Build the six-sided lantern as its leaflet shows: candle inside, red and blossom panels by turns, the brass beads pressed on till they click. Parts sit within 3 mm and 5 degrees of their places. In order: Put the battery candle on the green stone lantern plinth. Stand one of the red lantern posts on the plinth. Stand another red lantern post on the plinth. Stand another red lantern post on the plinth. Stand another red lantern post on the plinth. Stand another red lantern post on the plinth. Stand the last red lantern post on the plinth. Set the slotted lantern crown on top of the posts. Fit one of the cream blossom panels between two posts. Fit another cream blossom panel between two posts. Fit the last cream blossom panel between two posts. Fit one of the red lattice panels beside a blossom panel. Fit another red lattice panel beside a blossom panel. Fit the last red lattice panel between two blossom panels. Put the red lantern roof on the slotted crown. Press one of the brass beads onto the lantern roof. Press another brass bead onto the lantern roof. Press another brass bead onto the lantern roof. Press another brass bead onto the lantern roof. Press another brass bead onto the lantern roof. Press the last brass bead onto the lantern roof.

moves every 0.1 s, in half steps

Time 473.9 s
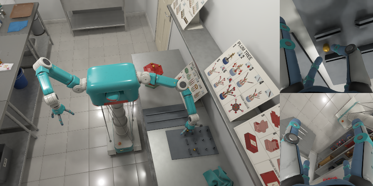C554 R357795412500600501599500516126t500427623i572500623m500572623r428500623e326732476 L610890426500600500557500418030t500522623i594500610m500478623r408500612e587805487

L500532503
L498516501
hold
hold
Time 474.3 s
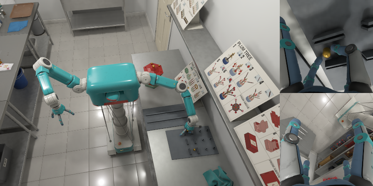C554 R357795411500600501599500516126t500427623i572500623m500572623r428500623e326732476 L610894426500600500557500418030t500522623i594500610m500478623r408500612e586808486

hold
Lt500492500i502500498m500508500
Lt500496500m500503499
Lt500495498i501500499m500508497r497500497
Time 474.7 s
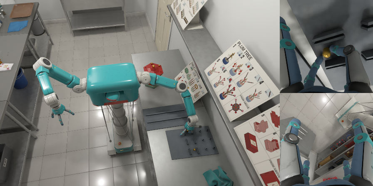C554 R357795411500600501599500516126t500427623i572500623m500572623r428500623e326732476 L610894426500600500557500418022t500517623i594500611m500482623r408500612e586808486

Lt500495500i503500498m500505500r496500496
Lt500496501m500503501
Lt500497501m500502501
Lt500500499m500501500
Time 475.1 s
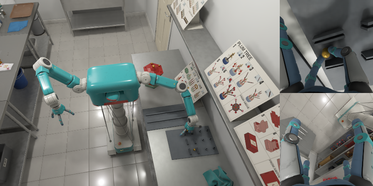C554 R357795411500600501599500516126t500427623i572500623m500572623r428500623e326732476 L610894426500600500557500418016t500514624i595500609m500485623r408500612e586807486

Lt500497498i499500500m500507497r497500497
Lt500495497i495500504m500509495r499500500
Lt500496498m500506497r501500501
L500484500t500495498i495500504r502500501
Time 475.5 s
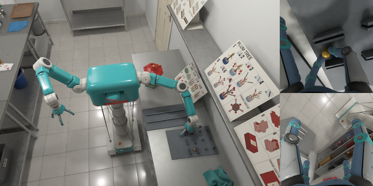C554 R357795411500600501599500516126t500427623i572500623m500572623r428500623e326732476 L610894426500600500557500418014t500514623i593500611m500487622r408500612e586808486

L500456500i495500504r503500502
L491434489500496500500i495500504m500505498r503500502
L475424474501488502500i494500504r505500503
L464420462501482502500
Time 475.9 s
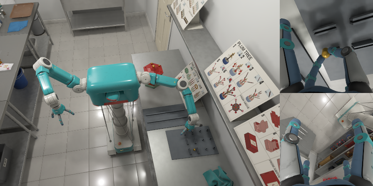C554 R357795412500600501599500516126t500427623i572500623m500572623r428500623e326732476 L608882424500600500560500420014t500513623i587500616m500486623r412500615e587801487

L460418455500480500500t500497498m500506497r505500503
L459420453500480500500i497500502r504500502
L459420453500480500500
L459420453500480500500
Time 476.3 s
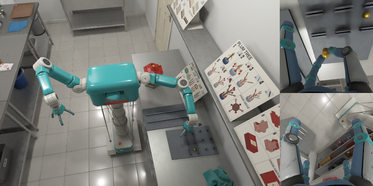C554 R357795411500600501599500516126t500427623i572500623m500572623r428500623e326732476 L599865413500600500572500431014t500514622i583500618m500486622r417500618e586796483

L458420452500480500500
L459422453501480502500
L459420453501480502500
L459424456500482500500
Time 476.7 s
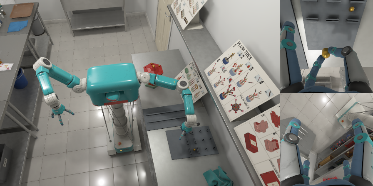C554 R357795411500600501599500516126t500427623i572500623m500572623r428500623e326732476 L591850404500600500581500441014t500514622i583500619m500487622r418500618e584792474

L461428459500482500500
L469438466500484500500
L477452473500488500500
L485470484500492500500
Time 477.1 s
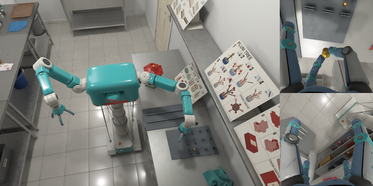C554 R357795411500600501599500516126t500427623i572500623m500572623r428500623e326732476 L583835394500600500588500453014t500514622i583500619m500487622r418500618e580789466

L494486495
hold
hold
hold
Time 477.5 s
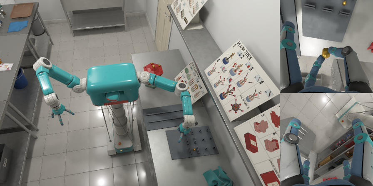C554 R357795411500600501599500516126t500427623i572500623m500572623r428500623e326732476 L582833393500600500589500454014t500514622i583500619m500487622r418500618e580788465

hold
hold
L500500503
hold
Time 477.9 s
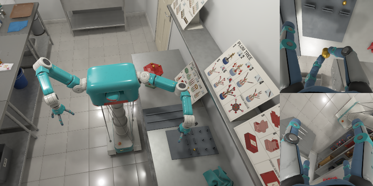C554 R357795411500600501599500516126t500427623i572500623m500572623r428500623e326732476 L582833393500600500589500454014t500514622i583500619m500487622r418500618e580788465

hold
hold
B499500500
B494500500
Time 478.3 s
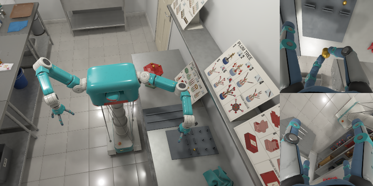C554 R357795411500600501599500516126t500427623i572500623m500572623r428500623e326732476 L582834394500600500589500454014t500514622i583500619m500487622r418500618e580788465

B488500500
B482500500
B475500500
B469500500
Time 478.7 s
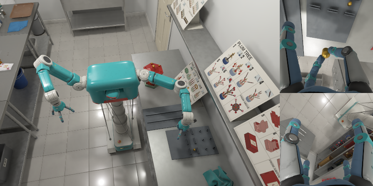C554 R356795419500600501599500516126t500427623i572500623m500572623r428500623e325732484 L581834401500600500589500454014t500514622i582500619m500487622r418500618e579788473

L500496503 B464500500
B458500500
B452500500
B448500500
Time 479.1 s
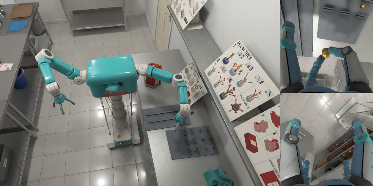C554 R353795437500600501599500516126t500427623i572500623m500572623r428500623e322732502 L578834419500600500589500454014t500514622i583500619m500487622r418500618e576788491

B444500499
B440500499
B436500499
B433500499
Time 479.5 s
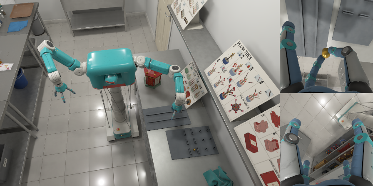C554 R348795463500600501599500516126t500427623i572500623m500572623r428500623e317732528 L574834445500600500589500454014t500514622i583500619m500487622r418500618e571788517

B431500499
B429500499
B428500499
B428500499
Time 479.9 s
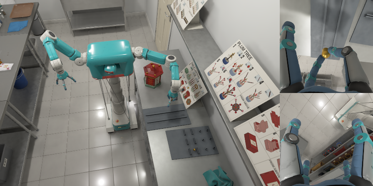C554 R343795494500600501599500516126t500427623i572500623m500572623r428500623e312732559 L569834476500600500589500454014t500514622i582500619m500487622r418500618e566788548

B429500499
B429500499
B430501499
B432501499
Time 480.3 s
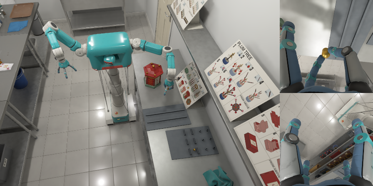C554 R338795526500600501599500516126t500427623i572500623m500572623r428500623e307732590 L563834507500600500589500454014t500514622i582500619m500487622r418500618e561788579

B435500500
B438500501
B442500501
B445500501
